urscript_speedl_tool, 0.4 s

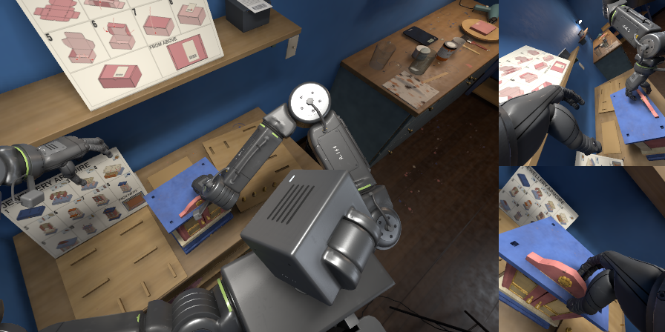R -121 730 336, -1 100 2, -64 -2 77, 41, tips 12 12 104, 20 66 105, 5 66 106, -8 34 55, -18 33 50. L -329 479 287, 8 98 15, -48 18 -86, 66, tips 13 0 105, 20 -78 106, 5 -79 105, -8 -33 55, -18 -33 50. Base. Camera 1069, 3 85 53, 100 -4 0

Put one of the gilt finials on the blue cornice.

speedl(in_tool([-0.084, 0.011, -0.163, 0.00, 0.00, -0.23]), a=5) # right
rq_move(124) # right
set_thumb([0.000, 0.000, 0.000]) # right
set_index([0.000, 0.000, 0.000]) # right
set_middle([0.000, 0.000, 0.000]) # right
set_ring([0.000, 0.000, 0.000]) # right
set_little([0.000, 0.000, 0.000]) # right
speedl(in_tool([0.000, 0.000, 0.000, 0.00, 0.00, 0.00]), a=5) # left
rq_move(46) # left
set_thumb([0.000, 0.000, 0.000]) # left
set_index([0.000, 0.000, 0.000]) # left
set_middle([0.000, 0.000, 0.000]) # left
set_ring([0.000, 0.000, 0.000]) # left
set_little([0.000, 0.000, 0.000]) # left
set_base([0.000, 0.000, 0.000])
